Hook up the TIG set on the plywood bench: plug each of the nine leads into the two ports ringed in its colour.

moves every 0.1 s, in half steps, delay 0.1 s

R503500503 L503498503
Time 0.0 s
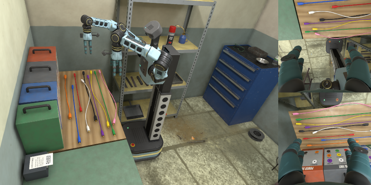C537 R422671606500600500526500403112t519434631i519566631m481566631r481434631e479641651 L484663526500600500474500597112t519566631i519434631m481434631r481566631e555630508

R503496503 L503496503
R503488503e499492496 L501488501e496488501
R503476503e499478499 L501476501e497476500
R503462503e499462499 L503462503e497460500
R503450503e499456496 L503450503e496452501
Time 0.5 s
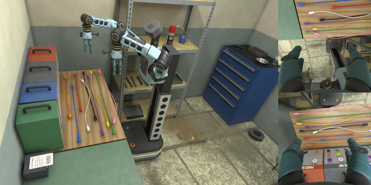C537 R422669606500600500526500403112t519434631i519566631m481566631r481434631e479639651 L484660526500600500474500597112t519566631i519434631m481434631r481566631e555628508

R503438503e499454490 L503438503e496446504
R503436503e499454487 L503436503e494444505
R503438503e500452489 L503438503e496444504
R503444503e500450494 L503444503e496446501
R503448503e499450499 L501446501e496446501
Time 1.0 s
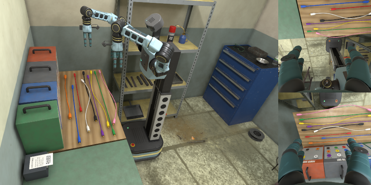C537 R422655606500600500526500403112t519434631i519566631m481566631r481434631e479628650 L484647526500600500474500597112t519566631i519434631m481434631r481566631e555617509

R503450503e499450499 L501448501e496448501
R503448503e499452499 L503446503e496448501
R504448504e499450499 L503446503e496448501
R504448504e499452499 L503448503e496448501
R503450503e499452496 L503450503e496450501
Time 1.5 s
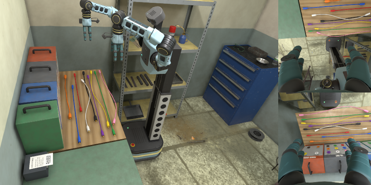C537 R422643606500600500526500403112t519434631i519566631m481566631r481434631e479616650 L484635526500600500474500597112t519566631i519434631m481434631r481566631e555605509

R504448502e499454493 L503448503e496448501
R504448502e499454493 L503446503e496448501
R503448503e497454497 L503448503e496450501
R504448504e499452499 L503448503e496448501
R504450504e499452499 L503450503e496450501
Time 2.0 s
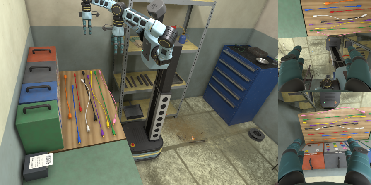C537 R422632606500600500526500403112t519434631i519566631m481566631r481434631e479604650 L484623526500600500474500597112t519566631i519434631m481434631r481566631e555593509

R504456504e499452501 L503454503e497452500
R503466503e497454506 L503464503e497456497
R503478503e497470506 L503478503e497470497
hold
hold
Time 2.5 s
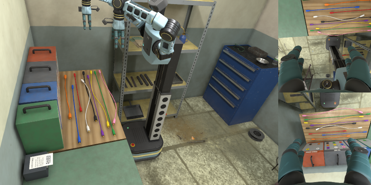C537 R422624606500600500526500403112t519434631i519566631m481566631r481434631e479594651 L484616526500600500474500597112t519566631i519434631m481434631r481566631e555583508

hold
B501500501
B507499505
B518498511
L496500501 B530497518
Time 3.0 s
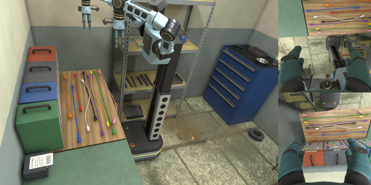C537 R421623605500600500527500404112t519434631i519566631m481566631r481434631e478593651 L484615525500600500473500596112t519566631i519434631m481434631r481566631e555583508

B537497523
B538497525
B534497522
B525497516
B513499508
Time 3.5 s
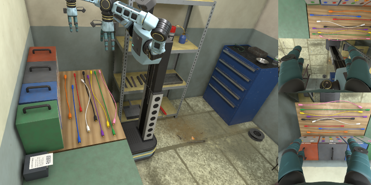C537 R400625588501600500535500406112t519434631i519566631m481566631r481434631e457594639 L469616514501600500465500594112t519566631i519434631m481434631r481566631e545583504

B506499502
B509498500
B518496500
B528495500
B537493499
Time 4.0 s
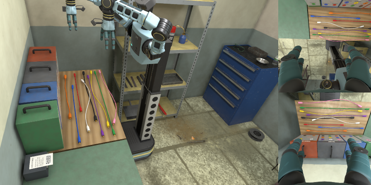C537 R399622587499600500536500407112t519434631i519566631m481566631r481434631e449593637 L469614514499600500465500594112t519566631i519434631m481434631r481566631e540583502

B543492499
B546491500
B547490500
B547490500
B544491500
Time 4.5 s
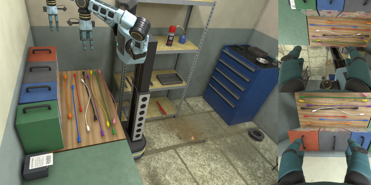C537 R370624582501600500536500407112t519434631i519566631m481566631r481434631e426593633 L440616508500600500465500594112t519566631i519434631m481434631r481566631e516583498

B540493500
B535494500
B528495500
B519496500
B509498500
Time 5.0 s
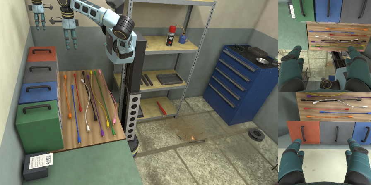C537 R350624578501600500536500407112t519434631i519566631m481566631r481434631e405593630 L420616505500600500465500594112t519566631i519434631m481434631r481566631e495583495

hold
hold
hold
hold
hold
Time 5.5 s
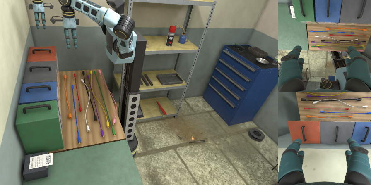C537 R352623579500600500536500407112t519434631i519566631m481566631r481434631e403593630 L422615506499600500465500594112t519566631i519434631m481434631r481566631e494583494

hold
hold
hold
hold
hold
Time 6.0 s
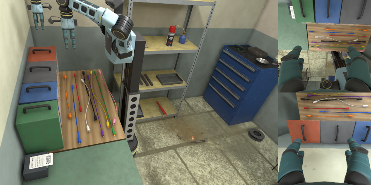C537 R350624579500600500536500407112t519434631i519566631m481566631r481434631e403593629 L420615505500600500465500594112t519566631i519434631m481434631r481566631e493583494

hold
hold
L498500504501500501500
L501498510506496503500
L503498521515488508500
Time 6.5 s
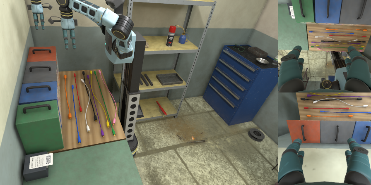C537 R350624578501600500536500407112t519434631i519566631m481566631r481434631e403593629 L420616505499600501465499593112t519566631i519434631m481434631r481566631e493583494

L503498533529478514500e522508491
L500496547545468519500e534512487
L496486561559458522500e542518483
L493472575576448520500e549526476
L491450585594438516500e555536474
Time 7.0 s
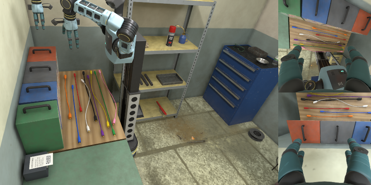C537 R350624579500600500536500407112t519434631i519566631m481566631r481434631e403593629 L419614515484595528447468578112t519566631i519434631m481434631r481566631e499585492

L490422589614432508500e559546470
L486394579634432503500e561558465
L476380547640442509500e555570460
L459384500634448523500e544582456
L442402453623446530500e533592456
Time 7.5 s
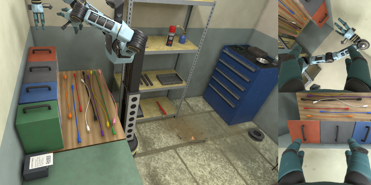C537 R351624579500600500536500407112t519434631i519566631m481566631r481434631e403593629 L414593531451538578432427493112t519566631i519434631m481434631r481566631e512595485

L432430413617438525500e523602457
L426470386613432510500e511608459
L427522377608432490500e501612463
L426584391603436467500e487612468
L432646427594444443500e474614472
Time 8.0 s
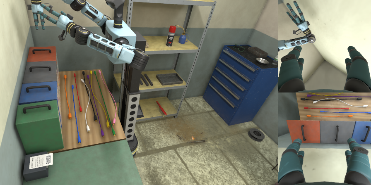C537 R350624578500600500536500407112t519434631i519566631m481566631r481434631e403593629 L397583509416472547463466413112t519566631i519434631m481434631r481566631e517617476

L443700477582458418500e463612477
L466718513570468405500e459596486
L492718532557476397500e458570493
L523706542546480394500e458552496
L552690553536484395500e456544497
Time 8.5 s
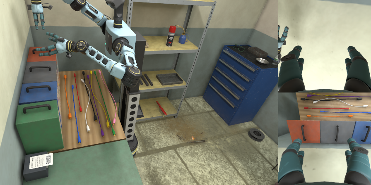C537 R350624578500600500536500407112t519434631i519566631m481566631r481434631e403593629 L387627504402517511495536407112t519566631i519434631m481434631r481566631e510639472

L577672562526490396500e449542498
L597650566515494399500
L611626563503500404500
L618600554495506412500
L619576542489508420500
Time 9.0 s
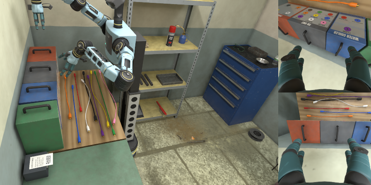C537 R350624578500600500536500407112t519434631i519566631m481566631r481434631e403593629 L407664517440579512533538414112t519566631i519434631m481434631r481566631e501647472

L612554530484510430500
L601536518482512440500
L586522510481512450500
L569512504482510460500
L552506500486508470500
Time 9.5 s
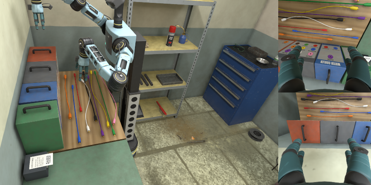C537 R350624579500600500536500407112t519434631i519566631m481566631r481434631e403593629 L431675522483599504538510408112t519566631i519434631m481434631r481566631e493650472

L534502498489506480500
L518500499
hold
hold
hold
hold
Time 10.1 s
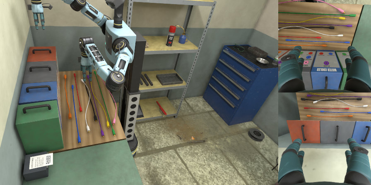C537 R350624579500600500536500407112t519434631i519566631m481566631r481434631e403593629 L437676521495600498535500406112t519566631i519434631m481434631r481566631e489651473

hold
L501498504
L503496506
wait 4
R503502500497498500500
R503510489490492498500
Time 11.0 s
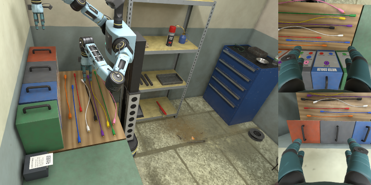C537 R350624579500600500536500407112t519434631i519566631m481566631r481434631e403593629 L437676521495600498535500406112t519566631i519434631m481434631r481566631e489651473

R505520473482482495500
R507530455469472493500
R511536435456464491500e479516522
R517536419444458492500e476518530
R528528403431454493500e473524536
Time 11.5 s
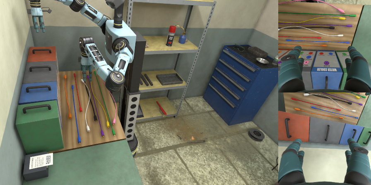C537 R352629568507598480552480417112t519434631i519566631m481566631r481434631e400595632 L437676521495600498535500406112t519566631i519434631m481434631r481566631e489651473

R538512394418456494500e469530546 L503500503
R542488390404460497500e467536553
R543460394394470498500e467542561
R537430408387484502500e468548568
R524404432387500504500e470552574
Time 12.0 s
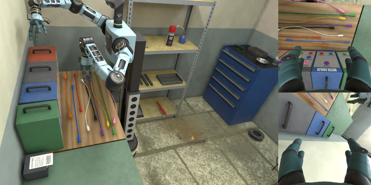C537 R360628542523565428570437466112t519434631i519566631m481566631r481434631e394601642 L437676521495600498535500406112t519566631i519434631m481434631r481566631e489651473

R503386462389520505500e475558578
R477380496398540502500e480562581
R452392531412560497500e486564582
R431422561434574488500e492568579
R421466585458580476500e497570576
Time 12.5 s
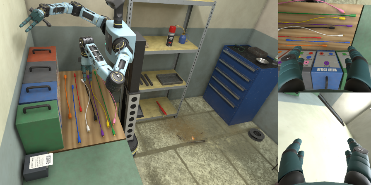C537 R356602537499496400570428502112t519434631i519566631m481566631r481434631e389613659 L437676521495600498535500406112t519566631i519434631m481434631r481566631e489651473

R423520599486582464500e503572571
R438576607512576454500e508570564
R469626611537564446500e513566561
R509660612557548441500e518556557
R552678615574530442500e521548552
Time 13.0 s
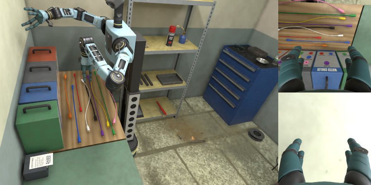C537 R341614559444507418537413468112t519434631i519566631m481566631r481434631e391627675 L437676522495600498535500406112t519566631i519434631m481434631r481566631e489651473

R595680619587510444500e522542550
R624670628592494447500e525540545
R644650634594480451500e527530543
R649626637591470457500e526522536
R645598638583462461500e526520533
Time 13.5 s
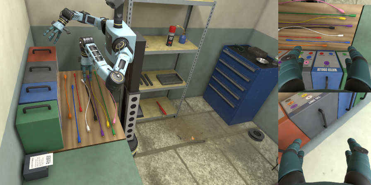C537 R364653587457573447507444418112t519434631i519566631m481566631r481434631e397637688 L437676522495600498535500406112t519566631i519434631m481434631r481566631e489651473

R635574634576460465500e523514528
R619552625569460469500e518514522
R598534611559464472500e515508516
R579522593549468476500e511506512
R558512571537476482500e507502507
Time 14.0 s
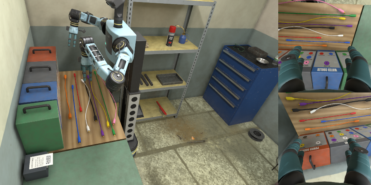C537 R391667616487598484526488404112t519434631i519566631m481566631r481434631e403640695 L437676522495600498535500406112t519566631i519434631m481434631r481566631e489651473

R539506548526484487500e501504501
R522502526e500504500
R511500512507496496500
hold
hold
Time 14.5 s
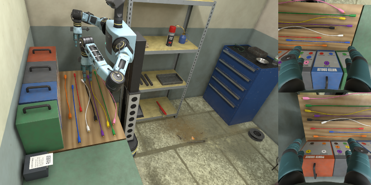C537 R398668624495600498535500406112t519434631i519566631m481566631r481434631e404640697 L437676522495600498535500406112t519566631i519434631m481434631r481566631e489651473

R503500500500500500500
hold
Rt500507500i500493500m500493500r500507500 Lt500493500i500507500m500507500r500493500
R500506500t500512500i500488500m500488500r500512500 L501506499500498500500t500488500i500512500m500512500r500488500
R499516499500502500500t500511500i500489500m500489500r500512500 L502516496500496500500t500488500i500512500m500512500r500488500e510494499
R493534496500506500500t500511500i500489500m500489500r500511500 L502530493500492500500t500489500i500511500m500511500r500489500e523488495
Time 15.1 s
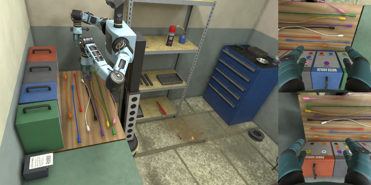C537 R398669624495600498535500406098t519443631i519558632m481558632r481442632e404640697 L437676522495600498536500407099t519557631i519442632m481442632r481558631e489651473

R490552493500508500500t500511500i500489500m500489500r500511500 L500544489500486500500t500489500i500511500m500511500r500489500e527488497
R485570490500510500500t500511500i500489500m500489500r500511500 L501562483500480500500t500489500i500511500m500511500r500489500
R483586488499512501500t500511500i500489500m500489500r500511500 L499576479500476500500t500489500i500511500m500511500r500489500
R482596487499514501500t500511500i500490500m500489500r500511500 L499588476500472500500t500489500i500511500m500511500r500489500
R485602490499516501500t500511500i500489500m500489500r500511500 L500592473500468500500t500489500i500511500m500511500r500489500
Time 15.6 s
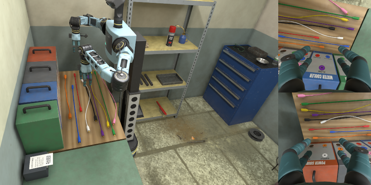C537 R394684622496600499528500404066t519460631i519542632m481542632r481458632e405645697 L436689518496600498548500412066t519540631i519458631m481458631r481542631e496650472

R489604491500516500500t500512500i500489500m500489500r500511500 L503590468501458501500t500488500i500511500m500511500r500489500
R495604491500516500500t500512500i500489500m500488500r500512500 L504584466501450501500t500488500i500512500m500512500r500488500
R500604494499518501500t500506499i500488499m500488499r500512499 L507574463501446501500t500494500i500512500m500512500r500488500
R507602496499522501500t500505499i500494499m500494499r500506499 L508562465501444499500t500495499i500506499m500506499r500494499
R516590499497534500500i500494500m500495500r500505500 L508552465501442499500
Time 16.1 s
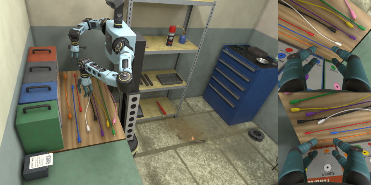C537 R392707620496600500515500401035t519475631i519527631m481526631r481474631e406653696 L436708510497600498575501434035t519525631i519474632m481474632r481526632e503650472

R521576499499546499500t500508498i500490497m500490497r500510497 L508544468500442500500t500492498i500509497m500509497r500491497
R523556501499556499500t500500501i500499500m500499500r500501500 L510538469500442500500t500499500i500502500m500502500r500498500
R525540501499560499500t500508498i500487496m500487496r500513496 L510536469500442500500t500495499i500511498m500511498r500490498
R525528501499560499500t500497501i500502501m500503501r500497501 L510536469501442501500t500503501i500498501m500498501r500502501
R527522502499560499500i500503501 L511538468501442501500
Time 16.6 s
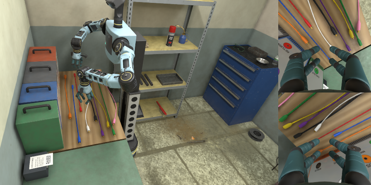C537 R396722620497600500477500403019t519482630i519517629m481517629r481483629e408659695 L438718503499600498597500474021t519519630i519482630m481482630r481518630e506649473

R527524502500560500500 L513542466501442499500
R530530502499560499500 L513548466501444499500
R534542504499560499500 L515556467501444499500
R537552504499558499500e513518499 L515560467500448500500
R535556506499546499500 L517558471500456500500
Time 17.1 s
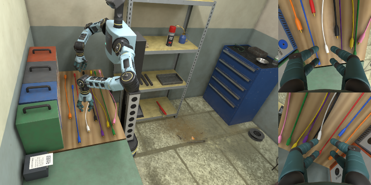C537 R403729620498600501435500424028t519477631i519522631m481522631r481478631e411663695 L440730495501600499598500519028t519522631i519478631m481478631r481522631e509649473

R531552507500534500500 L514550476500466500500
R522540506500522500500 L509536483500478500500
R515526505500514500500 L506522492499486501500
R508512503 L503510497
hold
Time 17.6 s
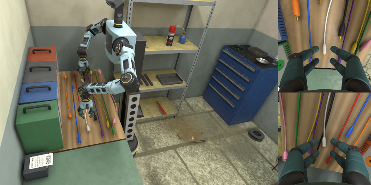C537 R408739621499600501420500440029t519477631i519522631m481522631r481478631e413667695 L442739491501600499592500539028t519522631i519478631m481478631r481522631e509651474

L501500501500500500500
R501500501
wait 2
R500506503 L501502501
R498516504 L501508501
R496532507 L501518501
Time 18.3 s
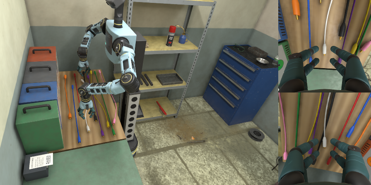C537 R408740621499600501420500440029t519477631i519522631m481522631r481478631e414667695 L442739491501600499592500540028t519522631i519478631m481478631r481522631e509651474

R490548510 L501528501
R487568512 L501540504
R487580515499500499500 L501550504
R490582512 L501558504
R491572508 L500562503
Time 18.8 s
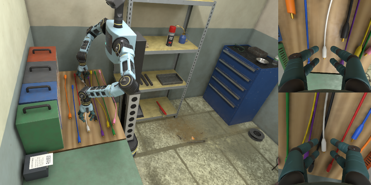C537 R405753623500600501420501440029t519477631i519522631m481523631r481478631e415670694 L442748491501600500592499539028t519522631i519478631m481478631r481522631e508656475

R489550497 L500558503
R482526487 L501550504
R475510479 L503540503
R474504475 L501530501
R481504474 L500524500
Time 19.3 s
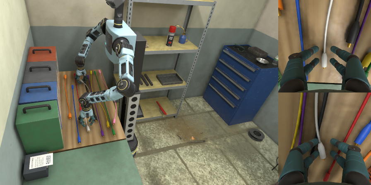C537 R401762621500600501420501440029t519477631i519522631m481523631r481478631e415675689 L442760492501600500592499539029t519522631i519478631m481478631r481522631e505664477

R494508476 L501520501
R506510480 L501516501
R512508486 L503510500
R510506493
L503502503
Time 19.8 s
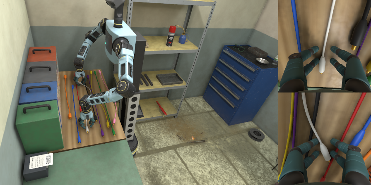C537 R401764616500600501420500440029t519477631i519522631m481523631r481478631e414678685 L442764491501600500592500540029t519522631i519478631m481478631r481522631e504666479

hold
hold
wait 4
R503498503
hold
hold
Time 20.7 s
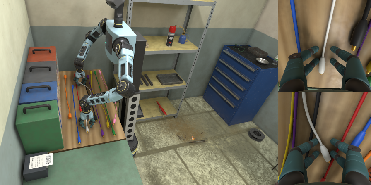C537 R401764616500600501420500440029t519477631i519522631m481523631r481478631e414678685 L442764491501600500592500539028t519522631i519478631m481478631r481522631e504666479

Lt500501500
hold
R504500499499492501500 L500498500500502500500
R517500495499460501500 L497498497499510501500
R526500492501434501500e486494494 L495498494499516501500
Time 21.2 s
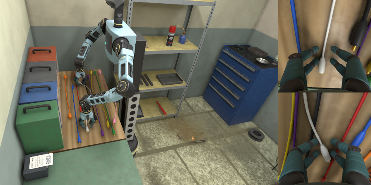C537 R401764616500600500421500439029t519477631i519522631m481523631r481478631e414678685 L442764491501600500592500539029t519523631i519478631m481478631r481522631e504666479

R521500494501442501500 L496500496499514501500t500499500
R511500498t500505500i500496500m500496500r500504500 Lt500495500i500504500m500504500r500496500
hold
Rt500504500i500496500m500496500r500504500 Lt500495500i500504500m500505500r500496500
Rt500505500i500496500m500496500r500504500 Lt500495500i500504500m500504500r500496500
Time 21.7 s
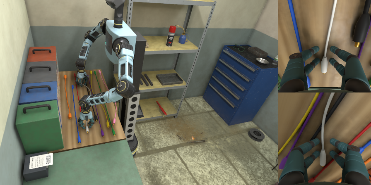C537 R405764615499600501444500417023t519481631i519520631m481520631r481480631e412677684 L441764490500600499595500532024t519520631i519480631m481480631r481520631e504667479

Rt500505500i500496500m500496500r500504500 Lt500495500i500504500m500504500r500496500
Rt500505500i500496500m500496500r500505500 Lt500495500i500504500m500504500r500496500
Rt500505500i500496500m500496500r500505500 Lt500495500i500504500m500504500r500496500
Rt500504500i500496500m500496500r500505500 Lt500495500i500504500m500505500r500496500
Ri500496500m500498500r500499500 Li500504500m500499500r500501500
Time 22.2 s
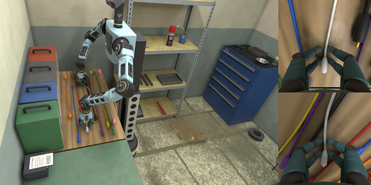C537 R405764615499600501444500417010t519488631i519514631m481515631r481485631e412677684 L441764491500600499595500532012t519513631i519485631m481485631r481515631e504667479

Rt500503499i500495498m500494498r500506498 Lt500496498i500505498m500507497r500493497
Rt500510495i500485493m500482492r500518492 Lt500488494i500518492m500521491r500480491
Rt500518490i500474485m500472484r500530484 Lt500481490i500527484m500531483r500469484
R501496501t500521488i500469480m500466479r500535478 L501496501t500476485i500534476m500538474r500462475
R503488500t500525484i500464474m500462473r500539472 L501488501t500474483i500536473m500540471r500460472
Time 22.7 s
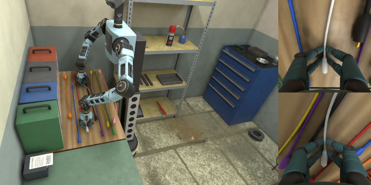C537 R405764615499600501444500417002t519492630i519510630m481512630r481487631e413677684 L441764490500600499595500532003t519509630i519490630m481487631r481513630e504667479

R503478500i500463472m500461471r500540470 L501478504i500537472m500541470r500460471
R504462499t500526483 L500462506
R506452500 L501450507t500474483
R507456499 L500454506
R506468500 L500466506
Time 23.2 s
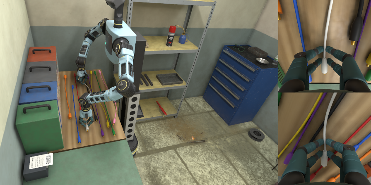C537 R405758615499600500444500417001t519492630i519509630m481512630r481488631e412676685 L441758491500600499595501532002t519509630i519491630m481487631r481512630e505663477

R503482500 L501482504
L501492501
hold
L501498501
hold
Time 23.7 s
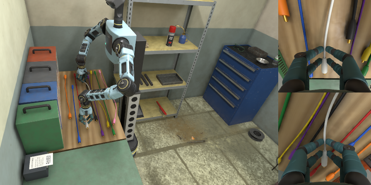C537 R406754614499600501444500417001t519492630i519509630m481512630r481488631e412674686 L441754491500600499595501532002t519509630i519491630m481487631r481512630e506661476

R504498502 L504498502
R510494502500502500500 L511492503
R520488501500506500500 L525486504
R540480501500512500500 L551478505
R559472502500520500500 L576472506
R583474504500530500500 L603474508501498499500
